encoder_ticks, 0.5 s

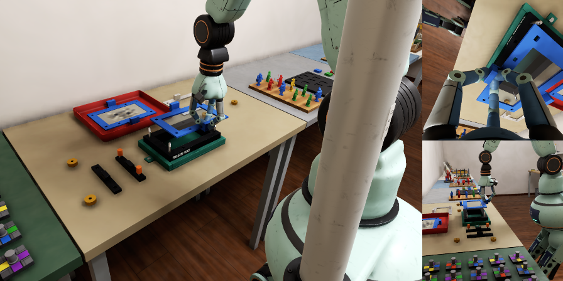R joints 3 15 128 1 29 -4, 354 -20 106, -1 0 -100, 100 0 -1, 6, tips 0 -14 145, 5 7 142, -6 7 142. Torso joints 268. Base. Camera -133 478 509, 57 -61 -55, -69 -72 8
2083,2218,3501,2059,2383,2003,6,0,-14,145,5,7,142,-6,7,142,268,0,0,2048

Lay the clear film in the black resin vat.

2041,2229,3519,2036,2334,2057,21,0,12,128,-20,-11,118,18,-11,119,268,0,0,2048
